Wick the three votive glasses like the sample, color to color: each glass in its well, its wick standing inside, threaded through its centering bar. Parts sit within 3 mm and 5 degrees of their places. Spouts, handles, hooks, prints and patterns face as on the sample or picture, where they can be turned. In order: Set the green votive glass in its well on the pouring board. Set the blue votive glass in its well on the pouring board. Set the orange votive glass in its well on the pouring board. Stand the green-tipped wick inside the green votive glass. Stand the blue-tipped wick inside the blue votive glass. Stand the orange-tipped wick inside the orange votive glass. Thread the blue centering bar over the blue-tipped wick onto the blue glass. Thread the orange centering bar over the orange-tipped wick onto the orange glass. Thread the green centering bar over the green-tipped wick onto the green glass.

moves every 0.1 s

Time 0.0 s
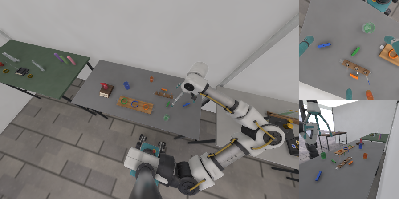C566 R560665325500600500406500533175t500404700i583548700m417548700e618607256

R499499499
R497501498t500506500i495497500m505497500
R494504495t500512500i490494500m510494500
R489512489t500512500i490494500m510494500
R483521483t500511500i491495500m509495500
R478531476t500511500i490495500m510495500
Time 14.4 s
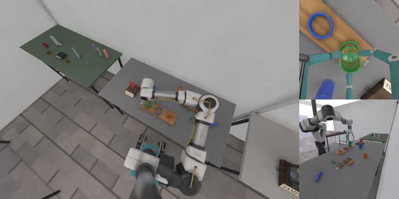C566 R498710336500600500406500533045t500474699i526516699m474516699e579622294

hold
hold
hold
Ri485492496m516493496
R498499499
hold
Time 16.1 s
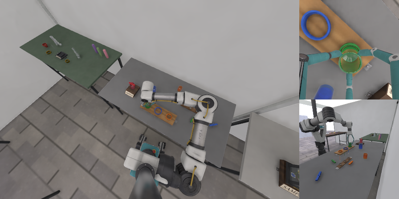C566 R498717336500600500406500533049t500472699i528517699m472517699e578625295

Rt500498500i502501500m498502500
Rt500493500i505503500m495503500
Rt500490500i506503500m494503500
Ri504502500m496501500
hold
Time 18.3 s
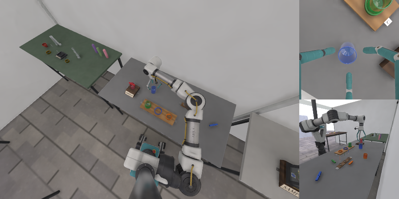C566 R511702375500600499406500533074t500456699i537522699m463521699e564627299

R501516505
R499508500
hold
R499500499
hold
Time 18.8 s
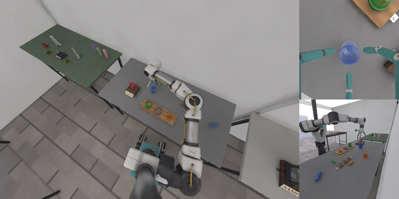C566 R512706377500600500406500533074t500456699i537522699m463521699e564630300

hold
R498506499
R498512499
R498520499
R499523499
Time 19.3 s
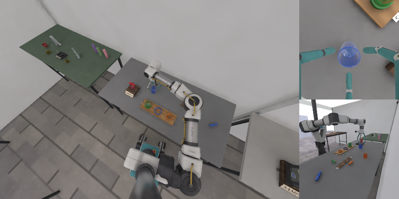C566 R512711377500600500406500533074t500456699i537522699m463521699e564632300

R499520498e498511503
R499513499t500503500i498499500m502499500e497506502
R499507499t500505500i496498500m504498500
R499504499m504498500
Rt500505500i496498500m504498500
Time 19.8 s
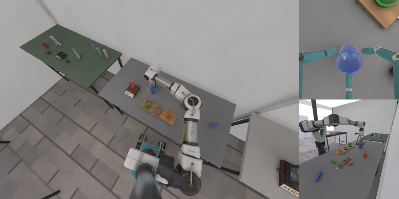C566 R512717377500600500406500533065t500461699i534520699m466520699e564635301

R499500499t500505500i496498500m504498500
Rt500505500i496498500m504498500
Rt500505500i496498500m504498500
Rt500505500i496498500m504498500
Rt500499500i501500500m500499500
Rt500503499i495497499m505496499
Rt500508498i490493498m511493498
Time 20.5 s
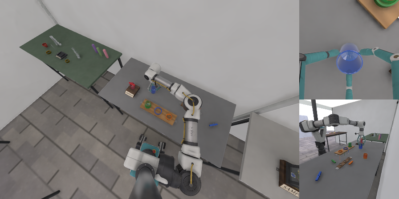C566 R512717377500600500406500533054t500467699i529517699m471517699e564635301

R499494499t500512498i486491497m514492497
R499488497t500511498
R501479487
R503473475
R507470460e535476486
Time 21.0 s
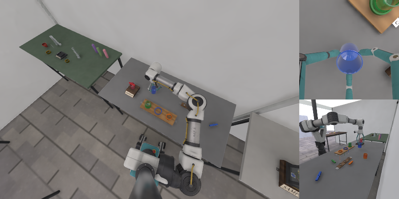C566 R513710371500600501406500533052t500468699i529517699m472517699e569631299

R509472448e542474481
R511475440e545476478
R511478436e543478476
R511482436e540481475
R511485435e537482474
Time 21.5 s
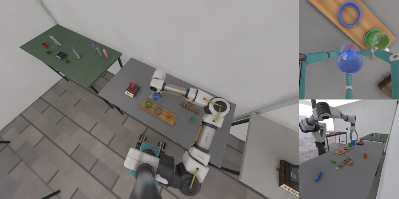C566 R518700345500600501406500533052t500468699i529517699m472517699e588620289

R510491436
R510499439
R508510450498500500500
R505519463
R502521479
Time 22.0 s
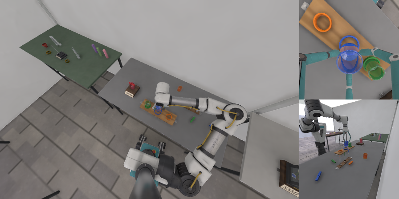C566 R521703322500600500406500533052t500468699i529517699m472517699e601617279

R500517491
R499509497
hold
hold
hold
R499504500e500501501
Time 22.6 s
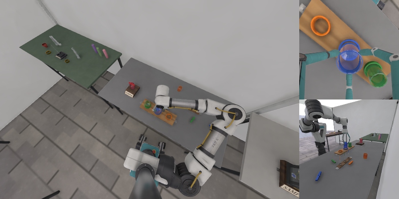C566 R522707321500600500406500533052t500468699i529517699m472517699e602619279

R499509500e501503501
R499513500
R499513500
R499511500
R499508500t500508499i490494498m510495498
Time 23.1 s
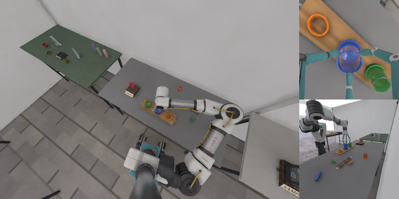C566 R522713322500600499406500533052t500468699i529517699m472517699e602622281

R499505499t500503499i496498499m503498499
Rt500499500i501500500m499500500
Rt500499500i501501500m498501500
Rt500498500i501501500m498501500
Rt500498500i502501500m498501500
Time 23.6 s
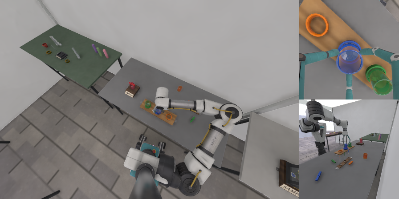C566 R522714321500600500406500533057t500466699i531518699m470518699e602623281

Rt500494500i505503500m495503500
Rt500493500i506503500m494503500
Ri504502500
Rt500497500
hold
hold
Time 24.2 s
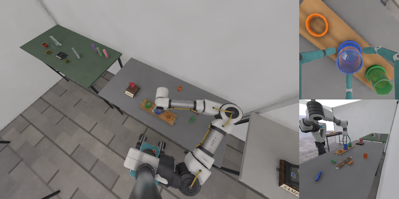C566 R522714321500600500406500533071t500458699i537521699m464521699e602623281

R499494500
R499488500
R501479503
R506473507t500502500i498499500m502499500
R517471517t500505500i496498500m504498500
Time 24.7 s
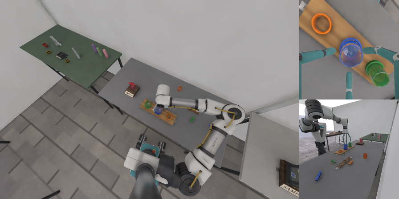C566 R524707323500600500406500533069t500459699i536520699m465520699e603620280

R528474528e510493489
R536480537t500501500i498499500
R540485542t500505499i492496499m508495499
R543490544t500501500i499499500m501499500
R544493546t500505500i494497499m506497499e504508501
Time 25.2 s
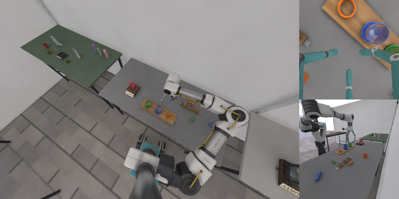C566 R541701342499600499406500533056t500464699i530517699m471517699e606621278

R544494545501500499500t500499501i503501501m497502501e501507502
R544496545i502501501e499508504
R544497545e495510508
R544500545e491510511
R543503545
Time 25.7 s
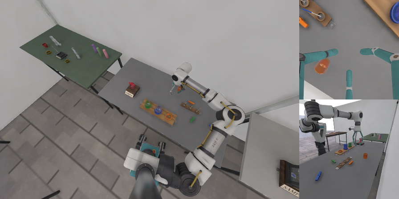C566 R561699361499600499406500533059t500464700i531518700m469518700e604623279

R543504545
R541510542
R539515539
R531521531
R522523522
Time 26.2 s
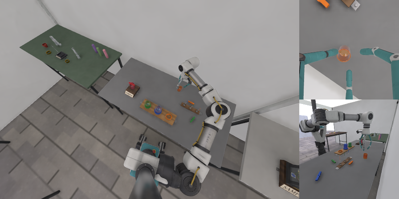C566 R578705378499600499406500533059t500464700i531518700m469518700e596631287

R512521512e489513509
R505516505
hold
R499503499
hold
